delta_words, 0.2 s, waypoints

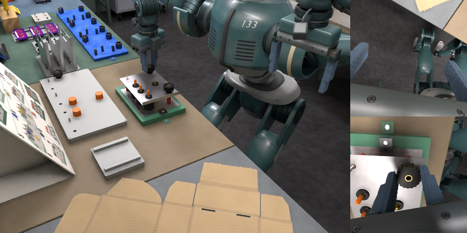R -86 563 1049, 0 100 0, 70 0 71, 32. L 268 373 652, 0 100 0, -70 0 71, 110. Base. Camera 657, 0 60 80, 100 0 0

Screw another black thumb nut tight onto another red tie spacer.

R down 1 ccw 17 open 10 L right 0 B500500500
